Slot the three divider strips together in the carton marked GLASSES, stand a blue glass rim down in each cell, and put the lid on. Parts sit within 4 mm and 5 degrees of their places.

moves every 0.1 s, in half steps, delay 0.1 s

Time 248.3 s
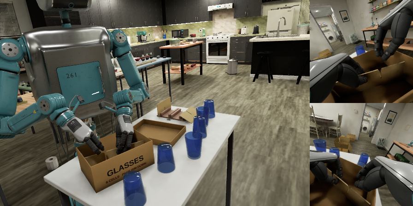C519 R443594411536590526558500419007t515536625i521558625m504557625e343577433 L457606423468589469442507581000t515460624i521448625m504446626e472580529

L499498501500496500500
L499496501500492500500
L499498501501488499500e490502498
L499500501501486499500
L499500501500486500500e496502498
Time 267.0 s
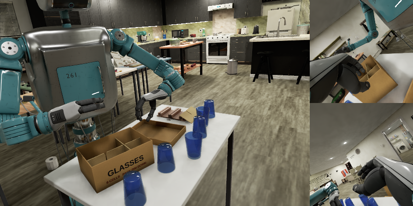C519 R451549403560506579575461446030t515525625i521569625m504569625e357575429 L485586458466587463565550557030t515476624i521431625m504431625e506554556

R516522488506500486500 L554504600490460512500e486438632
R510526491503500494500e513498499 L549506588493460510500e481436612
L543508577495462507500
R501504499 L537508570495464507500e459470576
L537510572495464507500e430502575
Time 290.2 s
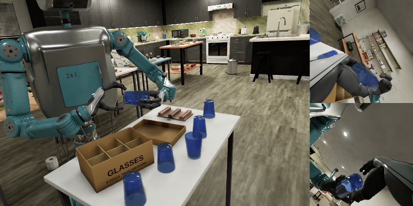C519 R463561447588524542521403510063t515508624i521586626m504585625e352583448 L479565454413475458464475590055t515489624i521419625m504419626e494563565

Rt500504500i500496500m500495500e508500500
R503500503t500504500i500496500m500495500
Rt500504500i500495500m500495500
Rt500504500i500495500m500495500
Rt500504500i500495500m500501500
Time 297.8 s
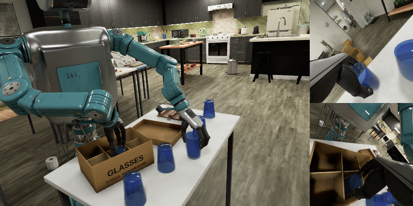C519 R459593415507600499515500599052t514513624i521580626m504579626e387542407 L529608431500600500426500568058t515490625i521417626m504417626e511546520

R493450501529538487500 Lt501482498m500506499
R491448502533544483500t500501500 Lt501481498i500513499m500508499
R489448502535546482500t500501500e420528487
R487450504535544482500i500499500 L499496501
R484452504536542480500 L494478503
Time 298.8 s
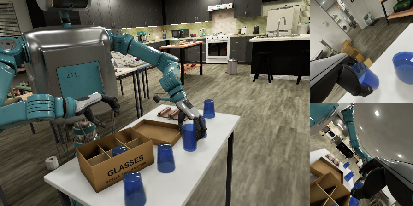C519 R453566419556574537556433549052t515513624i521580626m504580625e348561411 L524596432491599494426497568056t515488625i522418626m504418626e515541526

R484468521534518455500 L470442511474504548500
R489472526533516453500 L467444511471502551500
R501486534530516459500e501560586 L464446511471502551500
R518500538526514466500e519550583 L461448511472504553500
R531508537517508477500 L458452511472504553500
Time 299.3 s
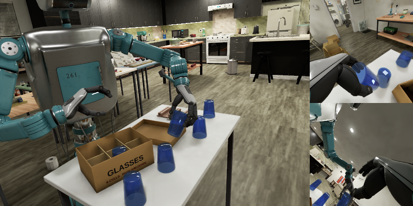C519 R451558425582538543533408520052t515513624i521580626m504580625e343574427 L515582434453585474432484572056t515488625i522418626m504418626e517539537

R537510531508504488500 L456456511472502553500
R525508518 L450460511472502553500
R508504506 L447464510469502552500
L442468510469504552500
L440474512472504553500
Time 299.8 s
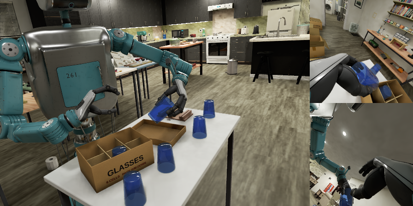C519 R458559431587525542523403511052t515513624i521580626m504580625e350579437 L500568436419540458446474580056t515488625i522418626m504418626e513545549

L434482511472504553500
L432490511472504553500
L434498511474502548500
L442504507475502544500
L454508507482502533500
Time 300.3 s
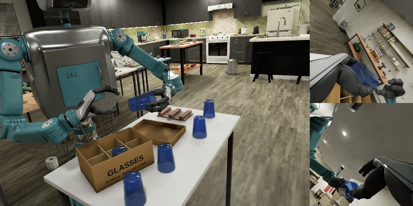C519 R458559431587526542523403512052t515513624i521580626m504580625e349579437 L484564439410494456459473587056t514488625i521418626m504418626e503559552

L469508504488502522500
L486504502494500511500
hold
hold
Lt503481497i498513498m501508498
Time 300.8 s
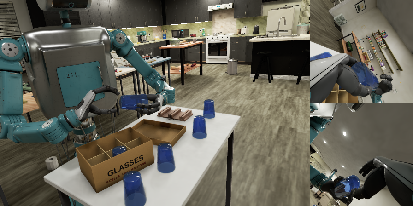C519 R458559431587526542523403512052t515513624i521580626m504580625e350579437 L478564440413474458464475590056t514488625i521418626m504418626e492569552

hold
R504504502503500497500t500495500i500506500m500506500
R508512506505500490500t500492500i500508500m500508500
R517516509505500490500
R526514514503500494500i500504499
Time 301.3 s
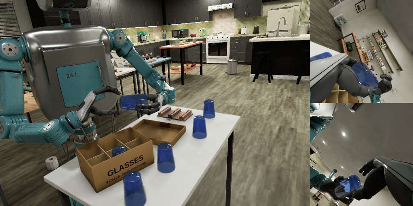C519 R459560432588521542519402509063t515508625i521586626m504586625e353580440 L478564440413474458464475590056t515489624i520418625m504418625e493569552

R526508514
hold
R503500503
hold
R500500500
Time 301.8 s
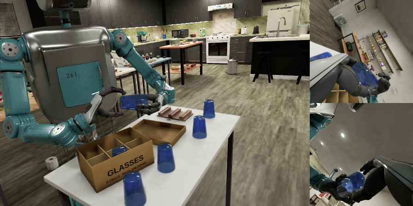C519 R463562434589520542518402509068t515505624i521588625m504588625e356581441 L478564440413474458464475590056t515489624i520418625m504418625e493568552

Rt500503500i500496500m500497500
Rt500505500i500494500m500495500
R501500501t500505500i500494500
Rt500504500i500494500m500495500
Rt500504500i500495500m500495500
Rt500504500i500495500m500495500
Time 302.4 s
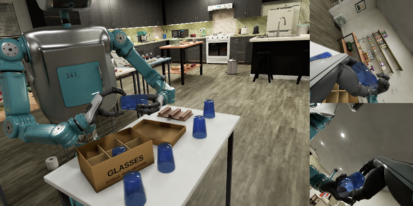C519 R463562434589520542518402509056t515511624i521581625m504582625e356581441 L478564440413474458464475590056t515489624i520418625m504418625e493568552

Rt500504500i500495500m500495500
Rt500504500i500501500m500495500
Rt500499500i500501500m500495500
Rt500499500i501500500m500499500
Rt500507499i500495500m500498499
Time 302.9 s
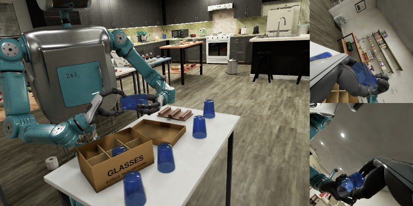C519 R463562434589520542518402509049t515513625i521579625m504576626e356581441 L478564440413474458464475590056t515489624i520418625m504419625e493568552

Rt501515498i500490499m500496498 L499498501499500501500
Rt501520497i499488498m500493498
Rt501518497 Lt501480497i500512499
Rt501518497i499487498m501492498
hold
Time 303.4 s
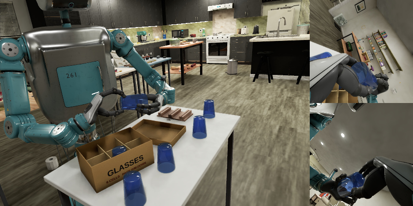C519 R463562434589520542518402509045t515516624i521577625m504575625e356581441 L478564440413474458464475590056t515488624i520418625m504418625e492569552

Ri500487498 L500500500t501490500i500506500m501504500
L500500500500502500500t501500500i500501500m500501500
Lt501501500i500499500m500499500
L500500500t501501500i500499500m500499500
L511504506t501502500i500498500m500498500
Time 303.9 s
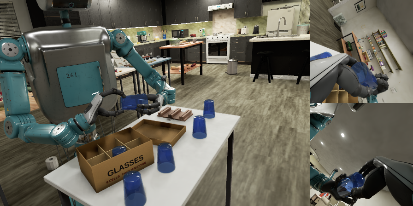C519 R463562434588520542518402509045t515515624i522576625m504575625e356581441 L478564440413474459465475590059t515490624i520416625m504416625e492569552

L530508515t500503500i500498500m500498500
R494496497499498501500 L550514525t500509500i500492500m500491500e511490512
R483492491495496507500 L558516531t500512500i500491500m500487500
R478490488488494516500 L561512539500502492500t500509500m500490500
R481488491478490529500e462464423 L564506552500508476500t500503500m500497500
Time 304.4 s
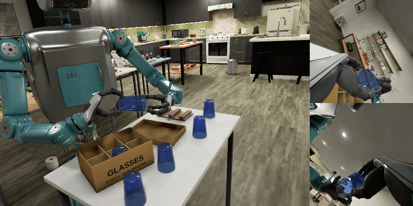C519 R461561432586527543524404514045t515515624i522575625m504574625e353579437 L490568447412476459465476590082t515502624i520407626m504404625e495566555

R485486492472486537500e465444399 L572500564499514463500t500499500i501499500
R485486492468484543500t502520497i499489498m500495499 L578498567499516452500m500502500
R485486492468484545500 L578498570498518445500
R485486495468484545500 L576500571500520443500
R485486495470488547500 L575502573500520443500
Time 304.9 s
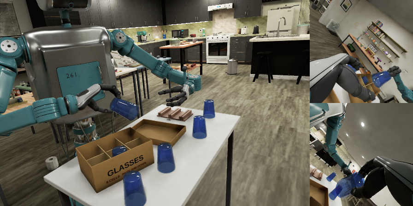C519 R456560431561568540553427544044t515516624i521575625m504574625e348561411 L509569466405516473471491595081t515501624i521406626m504405625e505554559

R483488496471496548500 L573502574498520445500e534448510
R482492498477510546500 L570504574498520445500
R482498501484530542500 L569506575500520443500
R486504502490544536500 L568508574500520443500
R490508504494548532500 L568510574500520443500
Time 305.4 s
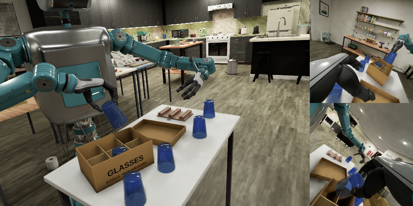C519 R451560429533592520580461546044t515516624i521575625m504574625e349546400 L527572484419558487485502599081t515501624i521406626m504405625e511544561

R494514505496550531500 L565516574498520445500
R497516506494552529500 L565518574498520445500
R500518503494550529500 L563524575500520443500
R501522501494548529500 L562526573500520443500e497464538
R501524501493542525500 L561530572500520443500
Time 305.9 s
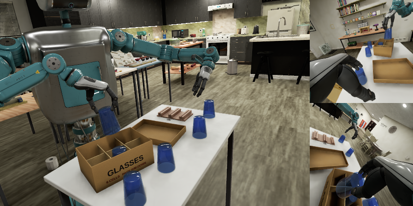C519 R448566430509600503600491502044t515516624i521576625m504574625e357542398 L548579506462592498508506600081t515501624i521406626m504405625e513533569

R500526503495530518500 L559534570500518443500
R499522501498518510500 L557538568499516452500
L554540565499514463500
L549538556498508477500
L538534538
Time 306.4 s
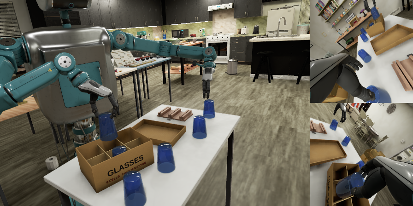C519 R448570430500600501599500487044t515516624i521576625m504574625e362543399 L563588522497600500522501598081t515501624i521406626m504405625e511529576

L522526521
L508512509501500499500
hold
hold
hold
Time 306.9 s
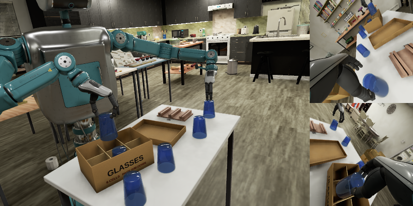C519 R448570430500600501599500487044t515516624i521576625m504574625e362543399 L567592526500600499522501598081t515501624i521406626m504405625e511533573

R503506500496500501500 L499516501t500497500i500502500m500503500
R503514500493502501500 L498532504503500500500t500495500i500504500m500505500
R501518501 L500538503t500495500i500504500m500505500
R499520501 L500532500t500495500i500504500m500505500
R496522504 L499520499t500495500i500505500m500505500
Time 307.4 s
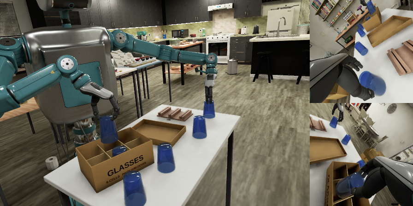C519 R448573430500600497599500486044t515516624i521576625m504574625e363545400 L567598527500600501522499598072t515497624i521410625m504410625e511535572

R494522508
R495516507 Lt500495500m500502500
R497512503 Lt500499500
R500512500 Lt500496500i500503500m500502500
R500516500 Lt500501500i500501500m500501500
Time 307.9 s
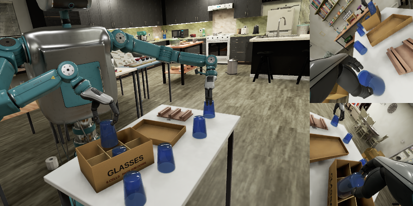C519 R447578431500600498599500486044t515516624i521576625m504574625e361547401 L567600527500600501522499598062t515491624i521414625m504414625e511537571

R500526500
R501540499 Lt500501500
R500552497
R500558497
R499554499
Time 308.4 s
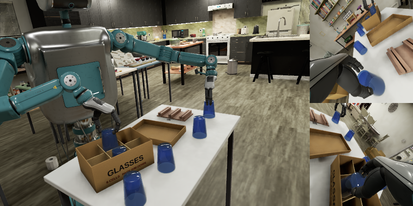C519 R448590431500600498599500486044t515516624i521576625m504574625e358552404 L567600527500600501522499598061t515491624i521415625m504415625e511537571

R500546500
R500534500
R500524500
hold
R500502500
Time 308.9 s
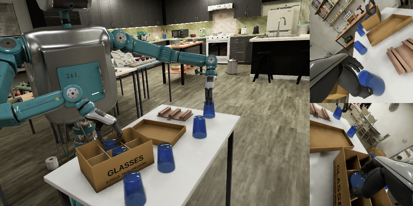C519 R448599430500600497599500486044t515516624i521576625m504574625e356556406 L567600527500600501522499598061t515491624i521415625m504415625e511537571

hold
R500500500
hold
Rt501513498i500492499m500497500 Lt500497500i500503500m500503500
Rt500504500i500498500m500499500 L499502501t500491500i500509500m500509500
R500498500t500499500i500501500m500501500 Lt500488500i500512500m500512500
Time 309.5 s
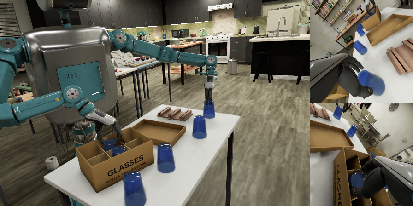C519 R448599430500600498599500486044t515516624i521576625m504574625e356556406 L567600527500600501522499598060t515491624i521416625m504416625e511537571

Rt500499500i500501500m500501500 Lt500489500i500511500m500511500
R500494500t500499500i500502500m500502500 Lt500498500i500500499m500500499
R500474500t500498500i500502500m500503500 Lt501490499i499503499m500501499
R497454503500502500500t500497500i500502500 Lt501483497i499507498m501503498
R484444509500512500500t500499500m500503500 Lt501483497i499509499m501505499
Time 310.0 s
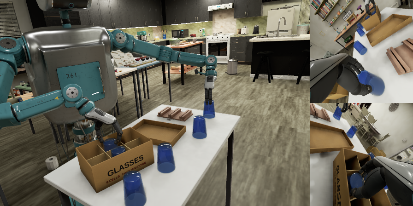C519 R447595431500600498599500486050t515513625i521579625m504577626e357554405 L567600527500600501522499598047t515484625i521424625m504422625e511537571

R470446517503520500500 Lt501481496i500512498m501509498
R458464525503524500500t500501500m500502500 Li500513498m500510498
R456484526503520500500t500501500e484504504 L500498500t500482497
R474496516503512500500 L496484496
R491500505t500501500 L486468485
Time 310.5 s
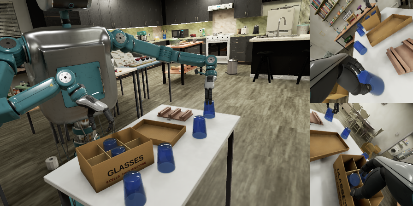C519 R439585436500600500595500470052t515513625i521579625m504580626e354554405 L566600527500600501522499598044t515483624i522426625m504423625e510536572

L468458465500508500500
L450452445500520500500e499472520
L432448426499532501500e504476507
L421446417499540501500
L416448411499546501500
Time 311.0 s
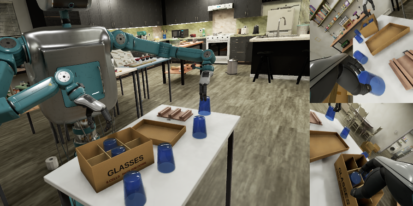C519 R438585436500600500595500469051t515513625i521579625m504580626e355555405 L554588514500600501538499592044t515483625i522426625m504423625e511530575

L415452410500546500500
L415456407500546500500
L415460407499546501500
L413464406499546501500
L411468406499546501500
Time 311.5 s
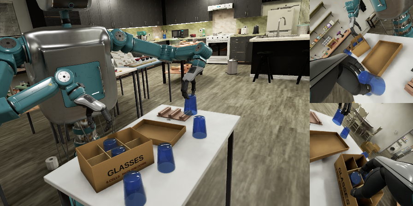C519 R438585436500600500595500469051t515513625i521579625m504580626e355554405 L534578492500600501570499571044t515483625i522426625m504423625e514536564

L411472406499546501500
L412476404500544500500
L411478403500544500500e498510382
L411482403499546501500e496492384
L409486404499546501500e492478385
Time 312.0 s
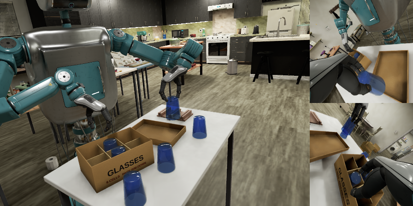C519 R438585436500600500595500469051t515513625i521579625m504580626e355555405 L508570464500600501595499533044t515483625i522426625m504423625e515542529

L409490404499544501500e481474382
L409494404499544501500e471466380
L411498406499542501500e459466378
L415502410499532501500e445476390
L424506420500520500500e442484407
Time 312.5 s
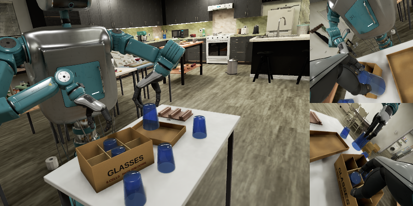C519 R438585436500600500595500469051t515513625i521579625m504580626e355554405 L486569441500600501600500496044t515483625i522426625m504423625e509536504

L444510442e456490440
L468510465t502481496i499510498e476492468
L488506484497500500500e492494488
hold
hold
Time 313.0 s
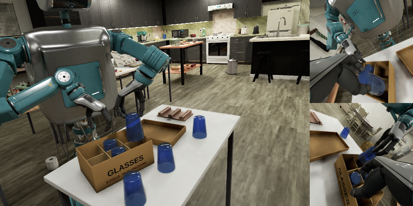C519 R438585436500600500595500469051t515513625i521579625m504580626e355554405 L473571427500600501599500486043t515483624i521426625m504423625e499532489

L499500501
L497504503497498497500
L498508504496498496500
L501514504
L504520502
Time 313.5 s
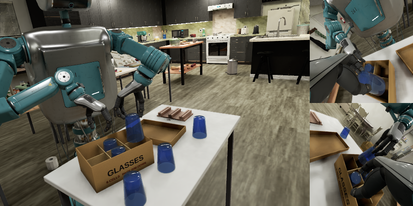C519 R438585436500600500595500469051t515513625i521579625m504580626e355554405 L473572428502600499599498487043t515483624i521426625m504423625e500533490

L510524499
L514524498
L510524499
L503524500
L499532499
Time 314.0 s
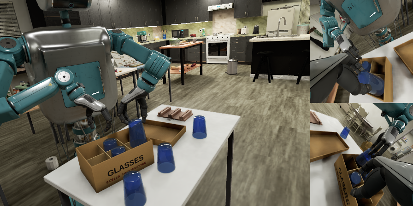C519 R438585436500600500595500469051t515513625i521579625m504580626e355554405 L475579428502600499599498487043t515483624i521426625m504423625e499536491

L497542500
L497552500
L497558500
L497554500
L497544500
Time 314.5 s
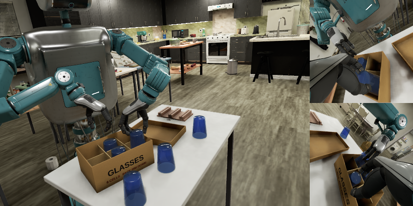C519 R438585436500600500595500469051t515513625i521579625m504580626e355555405 L475592428502600499599498487043t515483624i521426625m504423625e496542491

L499534501
L500524500
L500512500t500481496
hold
L500502500
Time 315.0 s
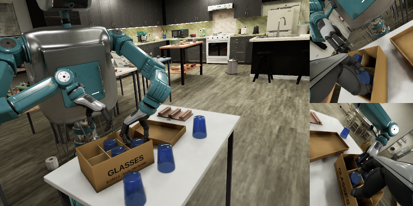C519 R438585436500600500595500469051t515513625i521579625m504580626e355554405 L474599428502600499599498487043t515483624i521426625m504424625e494543491

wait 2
Rt500495500i500506500m500505500 Lt500490498i499505499m501504499
Rt500491500i500510500m500509500 L501500499t501500500i500501500m500501500
Lt500501500i500499500m500499500
L500496500t500501500i500498500m500498500
L500476500t500501500i500497500m500497500
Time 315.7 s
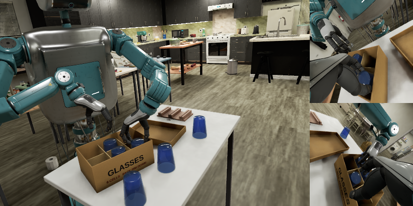C519 R438585436500600500595500469068t515506625i522589626m504588626e355555405 L475599428502600499599498487047t516486624i522425625m504423625e494543491

L501454501t500501500
L514440509500490500500i500497500m500499500e533478521
R504498499 L532434520500478500500
R526492493499496501500 L554438535500462500500
R552486485499490501500 L570446547500448503500
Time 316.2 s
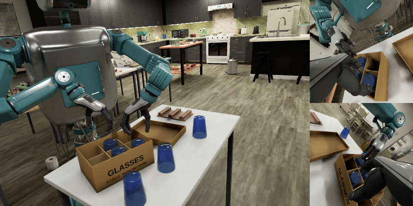C519 R439585436500600500595500470070t515505625i522589625m504589626e356554405 L479585430502600498600498498051t516486624i521421625m504420625e504539499

R586482475500482500500 L581460556500442503500
R610484467500476500500 L587474559500442503500t500499500
R626494460500472500500 L588486560501442501500
R631504459501470499500 L589494559501442501500
R631516459501470499500 L589502559500442500500
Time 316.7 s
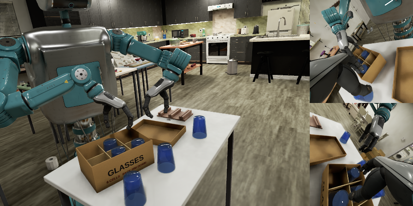C519 R466582428499600500599501489070t515505625i521589625m504589626e377547406 L501577445501600500587499549050t516486624i521421625m504420625e516539526

R628524459499470499500 L588508560500444500500e516486597
R613530464499474499500 L582514557499448501500e510484588
R598530470500480497500 L577516551500450503500
R575530478500486497500e576464547 L576522550501450501500
R550528484e556466538 L580528554500446500500
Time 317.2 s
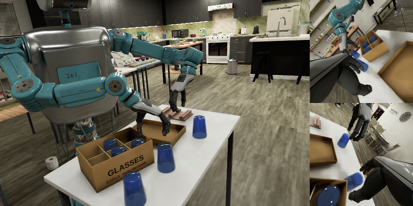C519 R495589419499600501599501512070t515505625i521589625m504589626e402538417 L523580460500600500553500585050t516486624i521421625m504420625e518536548

R527520488e533480524 L577534554500450500500
R510510496 L567536547500462500500
L552540533500478500500
L537540523500490500500
L521530514
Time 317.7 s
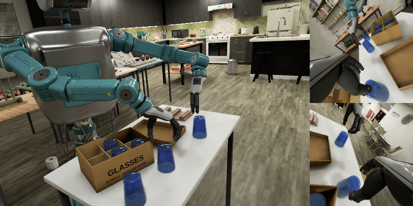C519 R500592417500600500599500514070t515505625i521589625m504589626e406536420 L541589472499600500522500598050t516486624i521421625m504420625e516535558

hold
hold
hold
hold
R501516499t500502500i500497500m500497500 Lt499504500i500496500m500497500
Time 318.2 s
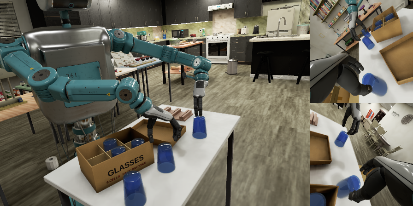C519 R500592417500600500599500513070t515505625i521589625m504589626e406536420 L542592473499600500521500598050t516486624i521421625m504420625e516536558

R501532499t500504500i500495500m500495500e507500510 Lt499509500i500491500m500491500
R500538500e508498509 Lt500510500i500491500m500491500
R501532499t500504500i500495500m500495500e508498509 Lt500507500
R500522500t500504500i500495500m500495500e505502509
Ri500495500m500495500
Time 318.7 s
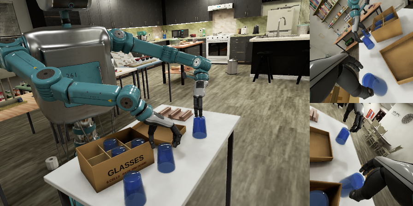C519 R500599417500600500599500513061t515508625i521584625m504584626e408536423 L542592473500600500521500598068t515495624i522412625m504412625e516536558

R500502500t500504500i500495500m500495500 L500500500
Rt500504500i500495500m500494500
Rt500504500i499500500m500494500
Rt500504500i500502500m500494500
Ri500497499m500499499
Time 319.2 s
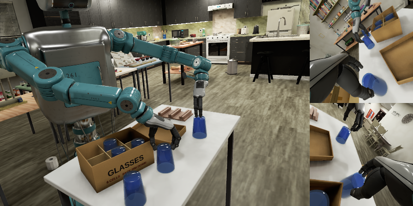C519 R501600416500600500599500513049t515513625i521578626m504576626e408536423 L542592473500600500521500598070t515496624i522412625m504411625e516536558

Rt500511499i500491499m500497499
Rt501518497i500487498m500495498
Rt501519497m500494498
Rt501520496i499488498m501491498
R500496500t501519497i499487498
R500476500
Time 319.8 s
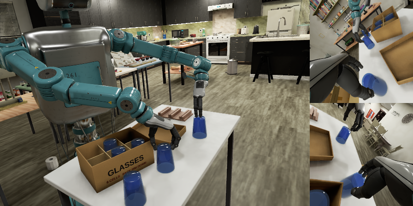C519 R500600416500600500599500513045t515516624i521576625m504575625e408536423 L542592473500600500521500598070t515496624i522412625m504411625e516536558

R500450500499498499500
R496418498499482499500e490454466
R489394500500464500500e497436467
R478382496501452501500e496432469
R465380494501446501500e491432470
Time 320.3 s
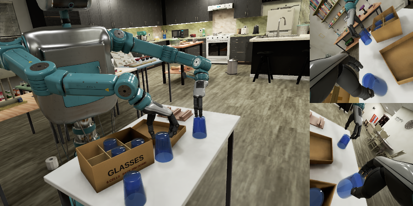C519 R499582416500600499595500530045t515515625i521575625m504575625e406525415 L542592473500600500521500598070t515496624i522412625m504411625e516535558

R449386489500444500500e480438467
R433394486500444500500e470448465
R413412482501444501500e458464460
R399432479503444500500e448476455
R388458475501444501500
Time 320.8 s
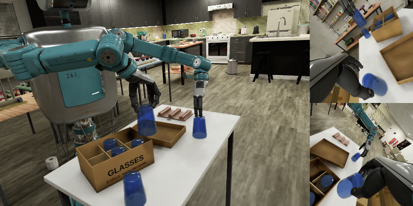C519 R482556413500600499569501572045t515515625i521575625m504575625e396513405 L542592473499600500521500598070t515496624i522412625m504411625e516536558

R381482474501444501500
R381510474501444501500
R385534475501446501500
R403558480501452501500e447530481
R423572484501462501500e459532488
